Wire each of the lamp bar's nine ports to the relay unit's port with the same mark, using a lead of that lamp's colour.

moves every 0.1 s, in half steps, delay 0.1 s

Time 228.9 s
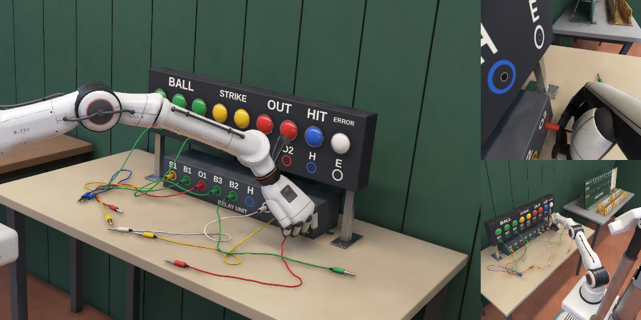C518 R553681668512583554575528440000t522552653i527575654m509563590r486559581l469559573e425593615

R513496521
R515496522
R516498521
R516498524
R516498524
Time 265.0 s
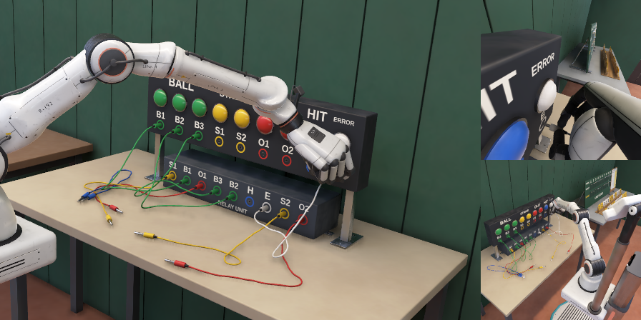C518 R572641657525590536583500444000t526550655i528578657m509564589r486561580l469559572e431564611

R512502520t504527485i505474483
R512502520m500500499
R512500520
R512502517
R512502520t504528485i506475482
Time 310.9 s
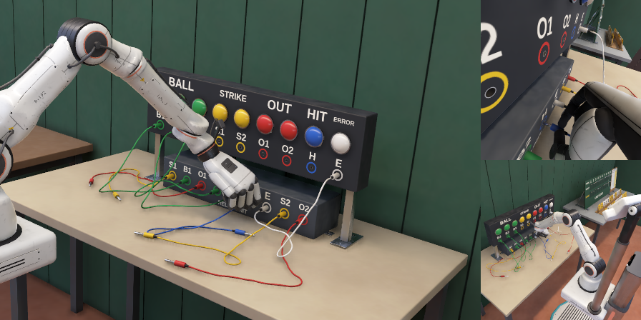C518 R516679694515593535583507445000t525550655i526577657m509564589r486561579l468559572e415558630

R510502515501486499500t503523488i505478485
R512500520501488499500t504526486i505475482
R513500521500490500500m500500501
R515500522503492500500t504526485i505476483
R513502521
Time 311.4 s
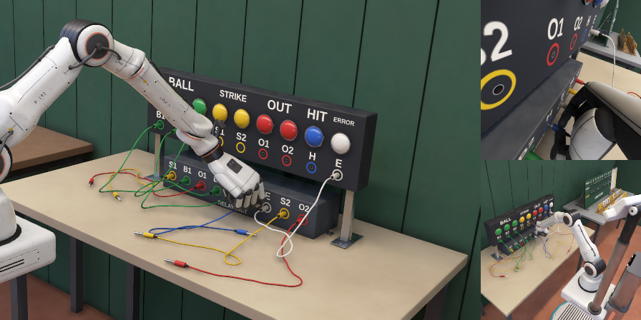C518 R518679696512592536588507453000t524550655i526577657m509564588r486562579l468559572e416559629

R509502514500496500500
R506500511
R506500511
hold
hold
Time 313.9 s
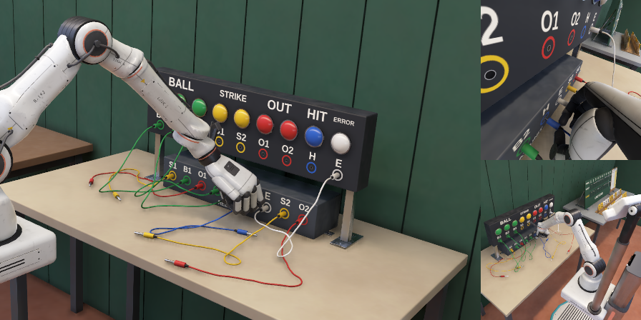C518 R515680694511592537589507456000t525551654i526582657m509562605r486557594l469555584e415557628

Rt500503500i500501500
Rt501508496i502491495m500500498r500500498l501501499
Rt502518490i504481489m500499495r500500496l501501496
Rt503525485i505474484r500500496
Rm500500495r500500496l501501496
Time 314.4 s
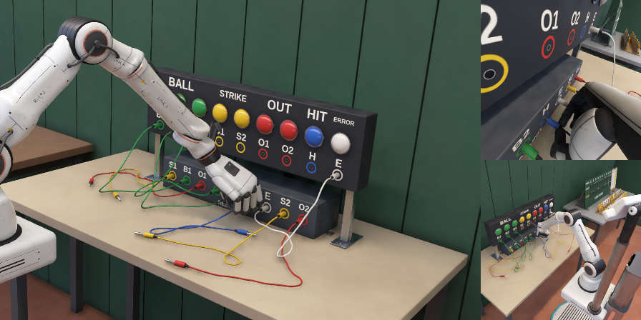C518 R515681694511592537589507456000t525554653i526578656m509562601r486557591l470556581e415557628

R502498504m500500495r500500496l501501497
R506498511t502524487m500500496r500500496l501501497
R509498514m500500496r500501496l500501497
R512498520i505478486m500500496r500501496l500501497
R513498521m500500496r499501496l500501497
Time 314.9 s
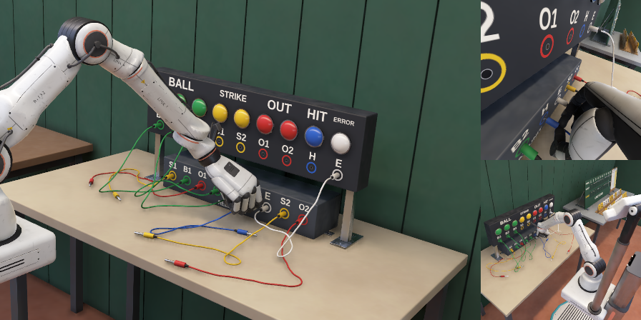C518 R515681693511592537589507455000t526555653i527576655m510562594r486558585l470558576e415557628

R515498525m500501496r499501496l500501497
R516498526
R518496528m500502498r500502498
hold
R518496528
Rr499502499
hold
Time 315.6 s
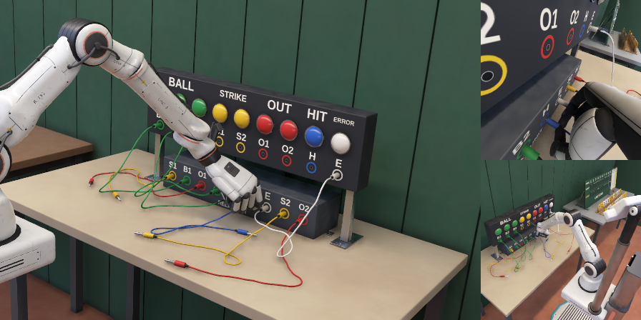C518 R516681694512592537588507454000t526554653i527576655m510564589r486560580l469559573e416558629

hold
hold
hold
hold
hold
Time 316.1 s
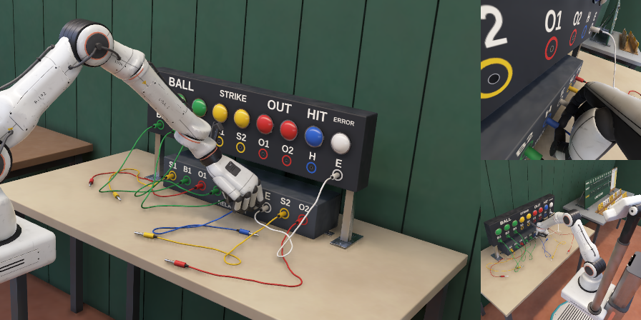C518 R516681695512592537588507454000t526554653i527576655m510564589r485561579l469559573e416559629

hold
R506498511t502522488i504481488m500500501r500500501
R502498504t499506496i501496496m499499506r500500504l501499502
R500500500t497486501i498517501m499496509r501495507l501497507
R500500497t497478503i497525502m499498513r500497512l502496508
R497500494t497478503i496526503r500498509l501498508
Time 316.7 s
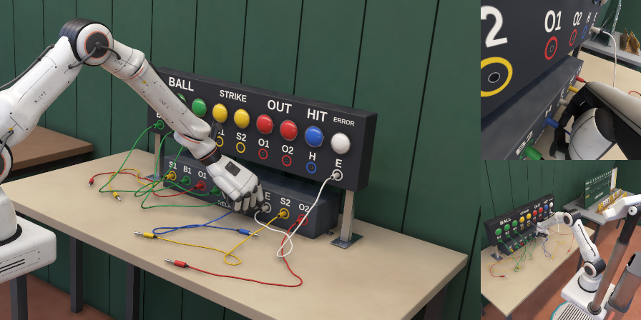C518 R516681695511592537589507455003t525548653i526584655m509561597r486558585l469556577e415558629

R498500490t499487502i497520503m500502505r500500506l500500505
R495494479t499496500i497517503m500501503l500500502
R491480466i498516503l500500501
R480460454i498513502
R472446446501502501500i500501500
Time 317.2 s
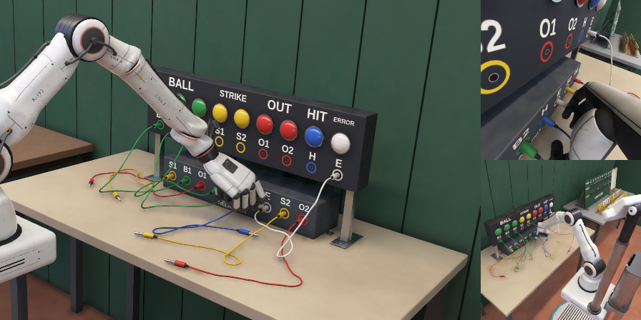C518 R514678692512592537589506456032t523531656i522607658m509562605r486557593l470555584e413555626

R464428433497514497500i501493499
R461422422493528493500i501492499
R461428422496542490500
R466440426500550489500i500498500
R473460441505552489500
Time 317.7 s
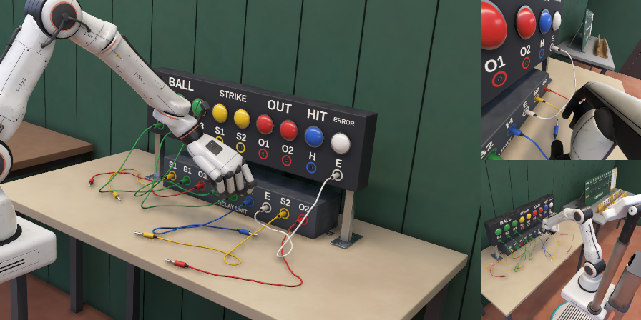C518 R506659673524592532579501439030t522531656i523603657m509562606r486557594l469555584e399541614

R482474455511554488500
R485486466512556487500t501501500
R487492473511556488500
R487502479510556490500
R491514489507556490500
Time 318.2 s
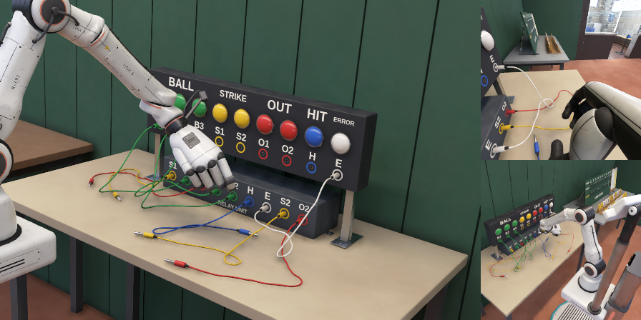C518 R502651661548585523540503408029t523531656i523602657m509562606r486557594l469555584e395539615

R500542514503550494500
R511572541500540500500
R520592558496518504500
R524594559494498506500
R523580552496490507500
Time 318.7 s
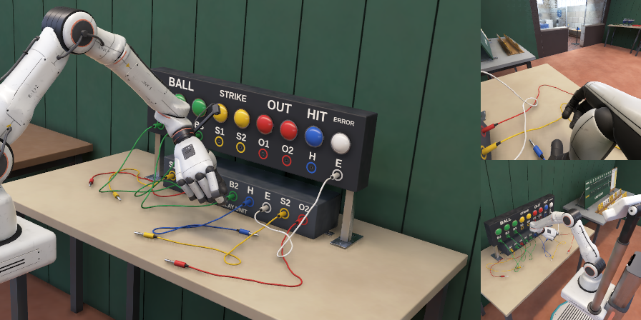C518 R503665666556583504502504400029t523532656i523602657m509562606r486557594l469555584e407555633

R519566543497488506500
R514548532497488503500
R509534522499490501500
R505516513
hold
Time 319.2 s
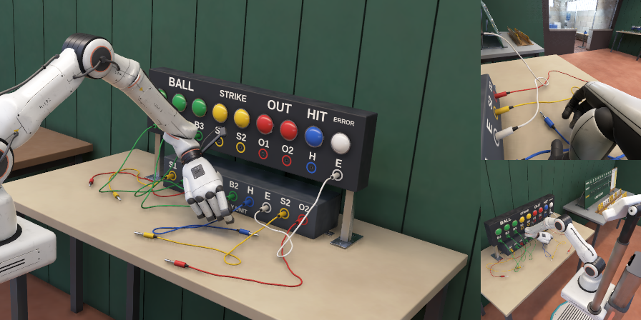C518 R508682677552585505510499400029t523532656i523602657m509562606r486557594l469555584e414569642

hold
hold
hold
hold
R511510488501502501500t501504499i501495499
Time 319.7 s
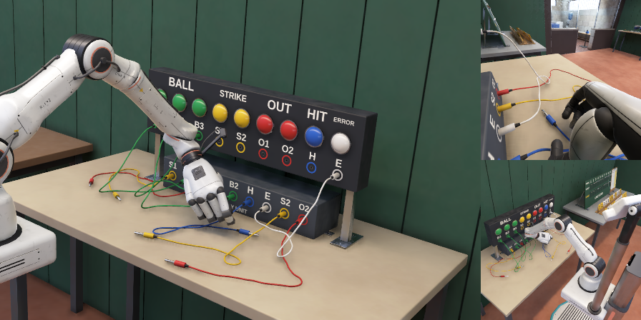C518 R508682677552585506511500401029t523532656i523602657m509562606r486557594l469555584e414569643

R522520477
R529526472
R528526477500500500500t500504500i500495500
R526526481t500505500i500495500
R521524487i500495500
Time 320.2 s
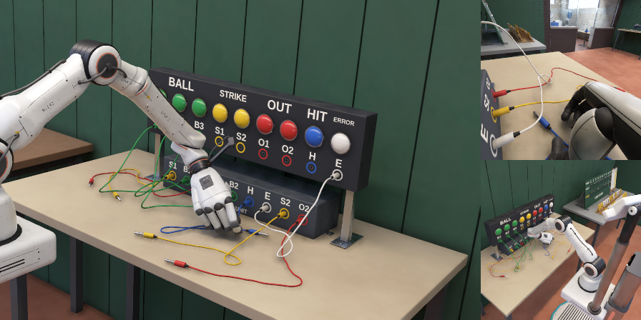C518 R515689672551586505510500400020t524537655i524595657m509562606r486557594l469555584e419573641

R514516491i501495500
R510512493t500503500i501495500
Rt499498500i500495500
Rt499498500i500495500
Ri500495500
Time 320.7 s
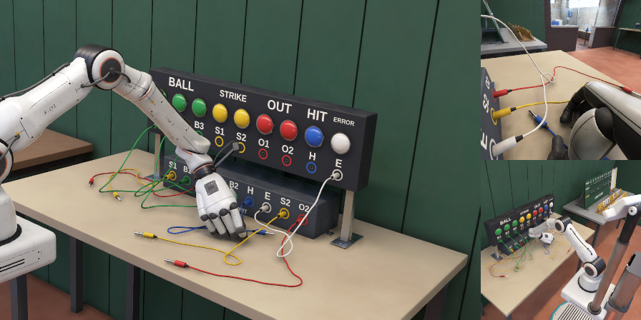C518 R518690670551586506510501401016t525538654i525588656m509562606r486557594l469555584e420574641

Ri500495500
Ri500496500
R499508499i500495500
hold
Ri500496501
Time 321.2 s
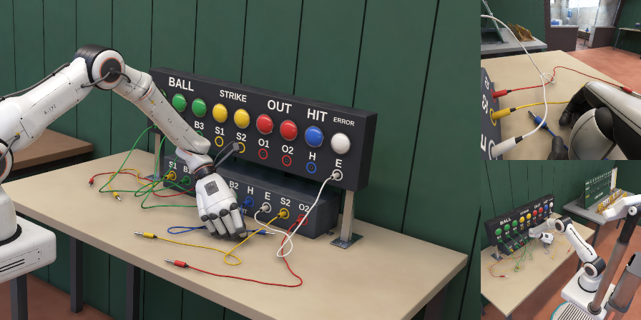C518 R518690670551586506510501400013t525537654i526581656m509562605r486557594l469555584e420574641

Ri500495501
hold
Ri501495500
Ri501495499
Ri501495499
Ri500495499
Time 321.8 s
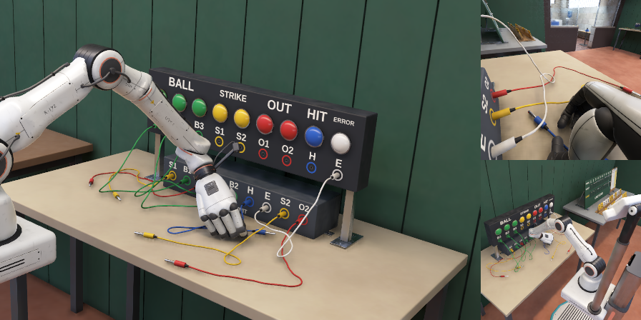C518 R518690670551586506510501400010t525537654i527575657m509562605r486557594l469555584e420574641

Rt499506500i500498499
Rt500512498i501494496m500500496r500501497l501501497
Rt500516497i502491495m500499495r500500496l501501496
Rm500500495r500500496
Rt500509499m500500495r500500496l501501496
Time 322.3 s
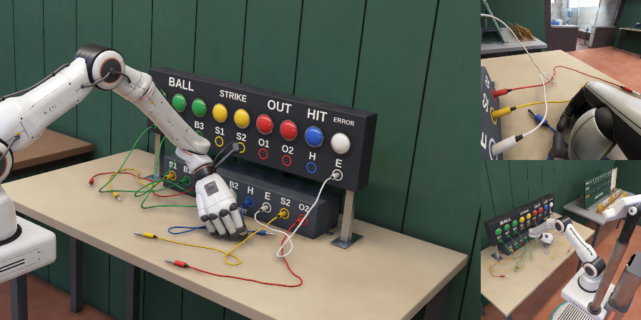C518 R518691671551586506510501401000t526545653i528567653m509561602r486557591l470556581e420575641

R494502494t499505500i499500501m500500496r500500496
R489500495m500500496r500501496l501501497
R480498492t499506499i500499500m500500496r499501496l500501497
R473496491m500500496r499501496l500501497
R466496487m500500496r499501496l500501497
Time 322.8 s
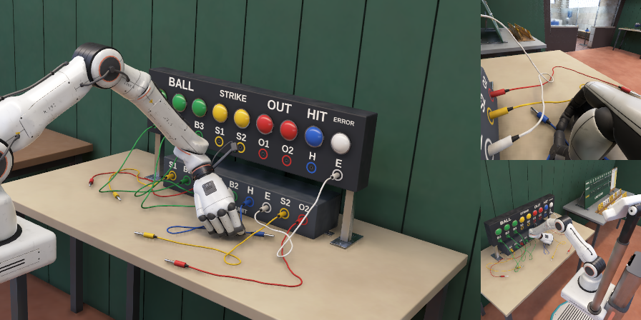C518 R515690669551586506510501400000t525549654i528566654m509562594r486558584l470558576e419572641

R460496484i500499499m500501496r500501497l500501497
R459498483r500502497
R457498484t500505498m500502498
R457500484r499502499
R457500481
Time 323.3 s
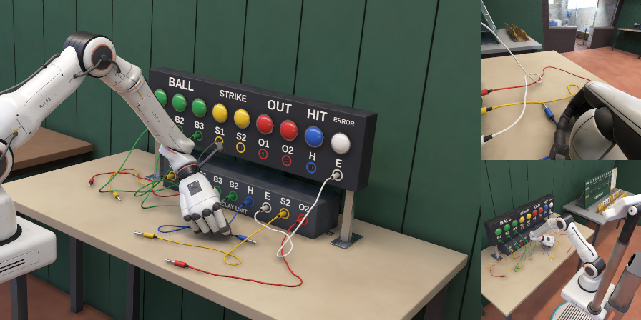C518 R505689666551586506510501401000t525550654i528567654m509563590r486560580l469559572e414566639

R464502483
R471502487
R479502491
R484500493
R490500496
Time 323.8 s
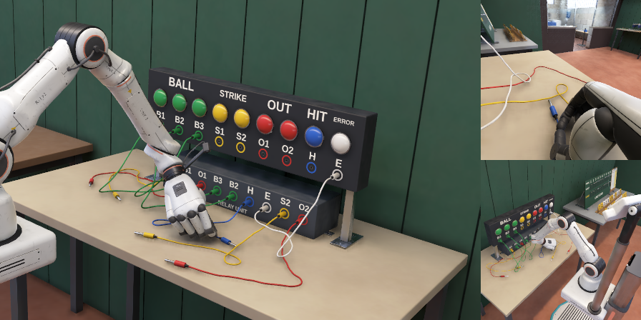C518 R496690662551586506510500401000t524550654i528567654m509564589r485561580l469559572e410562638

Rr500501499
hold
hold
hold
R499498499t501501499i500503500m500500502r500499502l500500502
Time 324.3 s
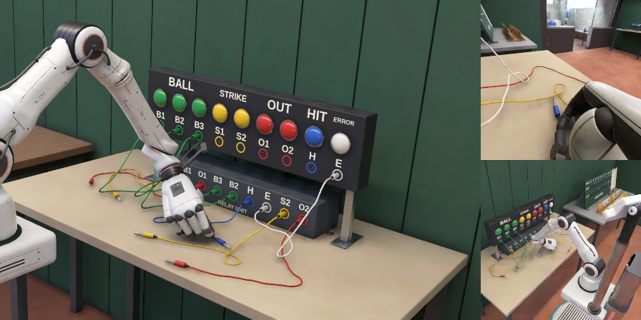C518 R495690662551586505510500400000t524550654i528567654m509564589r486561579l469559572e410561638

Rt500492501i498517503m500500503l501498505
Rt499483502i496530503m500496510r500495509l501497510
R500500500t498482502i496524502m500498508r500498507l501498506
Ri498517500m500500509r500499505
Rt499493500i499507500m500501508r500500503l501500502
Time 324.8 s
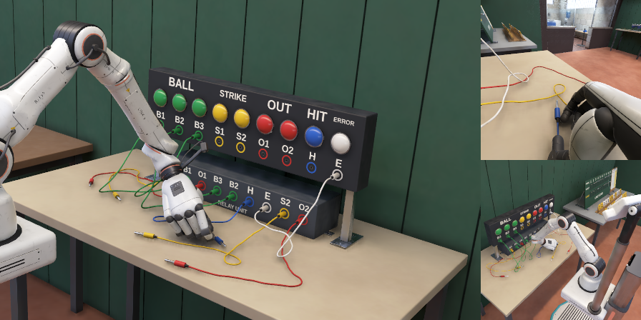C518 R495689662551586505510500400023t524534655i524596657m509561599r486557588l469556581e410561638

R500498500r500500503
R500484500t500497500r500500503l500500502
R499464499r500500503l500500502
R494446492497504500500t500501500r500500503
R487436479496510499500t500502500l501499501
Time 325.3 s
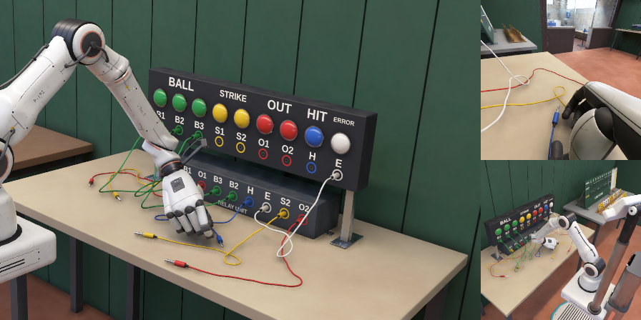C518 R495684662551586505510500400031t523529655i523601657m509562606r486557592l469556584e407557635

R472436454494524497500
R460442429491540495500
R461454427494548492500
R469464434497554489500
R480476448500556489500
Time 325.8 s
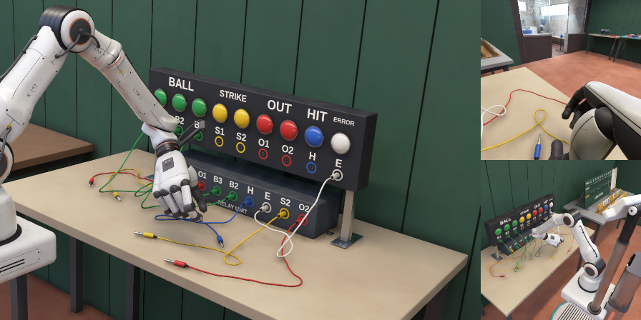C518 R487669648553584488484496401029t523531655i523601657m509562606r486557594l470555584e404551630

R495488465503554489500
R518508484504550493500
R537528505506540497500
R553548531504512504500
R561558549503484508500
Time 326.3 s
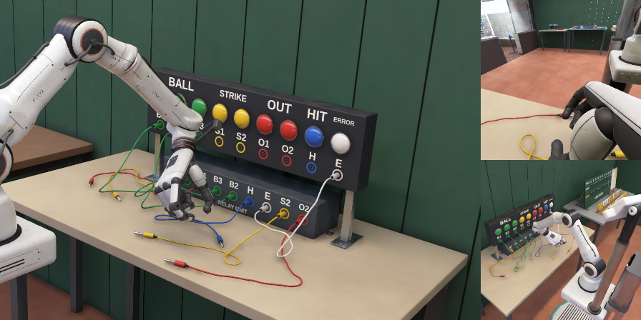C518 R488668640548581467441502419029t523531655i523601657m509562606r486557594l470555584e413559632

R554556554503472508500
R542546546504472507500
R531532535504476504500
R522522523503482503500
R510512512
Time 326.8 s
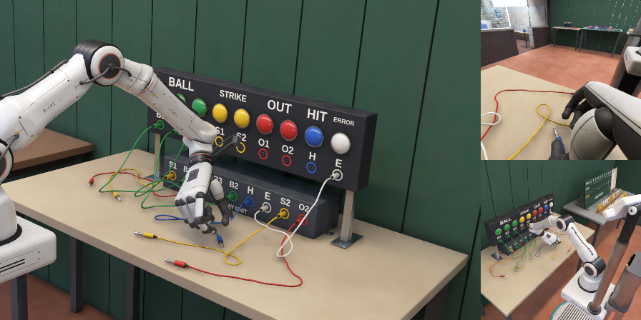C518 R502681653547585478457500410029t523531655i523601657m509562606r486557594l470555584e421573639

hold
R500500500
hold
R500502500t500503499i500498499
R497512503500510500500t500504500i500497499m500500499r500500499
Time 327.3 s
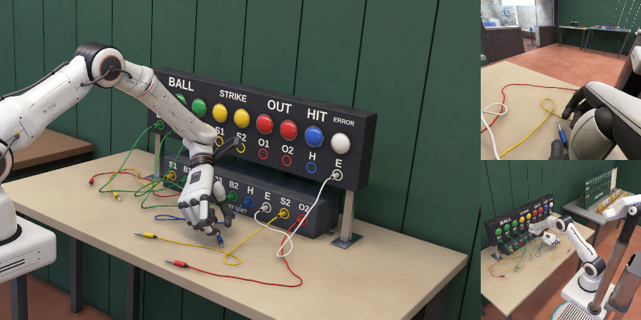C518 R503682654547586479460500409029t523531655i523601657m509562606r486557594l470555584e421573640

R494522506500518500500t500501500i500499500r500500501
R493530502500514500500t501500500r500500501
R494528494t500499500
R496526493m500500501
R498522496
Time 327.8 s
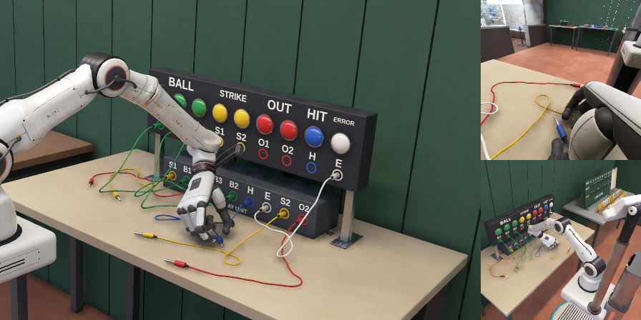C518 R501688654545586475451500413026t524533655i523600657m509562605r486557594l470555584e423579642

R500516500
R500510500
Ri500499500
R499510499
hold
Rt499500501
Rt500504501i500498501
Rt500506501i500496501
R499510499t500505500i500496501
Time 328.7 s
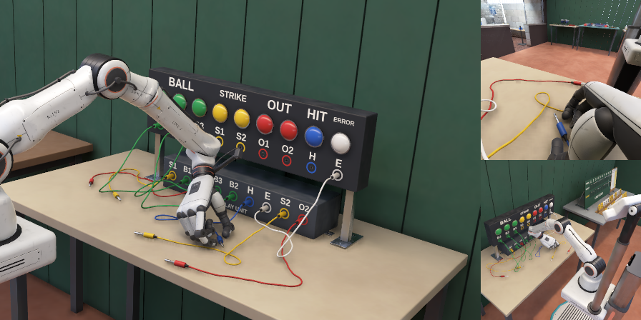C518 R501690654546586475452500412025t524534654i524599656m509562606r486557594l470555584e424580642

Rt499504500i500496501
Ri500496501
Ri500496501
R500510497t499502500i500496501
Rt499503500i500496501
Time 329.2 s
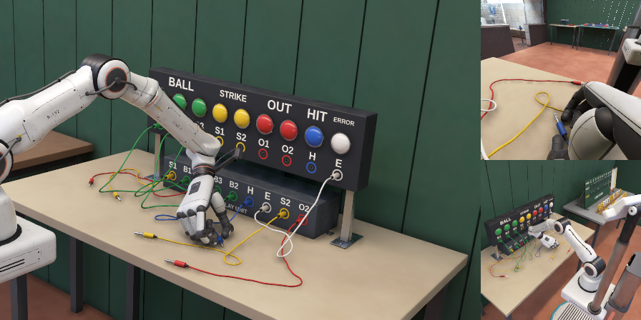C518 R501691654546586475452501413016t525540654i524593656m509562606r486557594l470555584e424580642

Ri500496501
Rt499503501i500496501
Rt499504501i500496501
Rt499504500i500496500
Rt499504500i501496500
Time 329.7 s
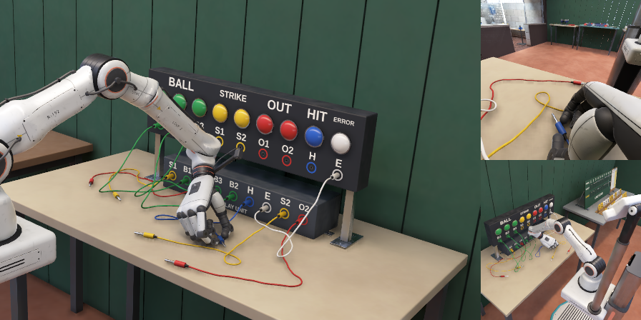C518 R501691654546586475452501413010t526543655i525586656m509562606r486557594l470555584e424580642

Rt499499500i500500501r500500499
Rt499505498i501495498m500500497r500500497l500501498
Rt500512496i502489495m500499495r500500496l501500496
Rt500516494i502486493r500500496l501501496
Rm500500495r500500496l501501496
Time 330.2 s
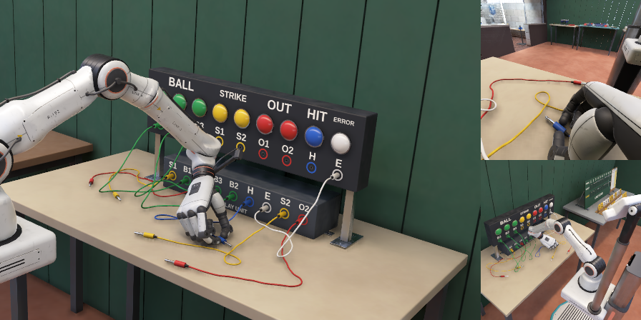C518 R501691654545586475452501413000t526550652i527579654m509561602r486557591l470556581e424581642

Rt500512496i502489495m500500495r500500496l501501496
R497498497i502488495r500501496
R497488497t501512496m500500496r500501496l500501497
R499474499t501511496m500500496r500501496l500501497
R500464500t501507498i501492497m500500496r499501496l500501497
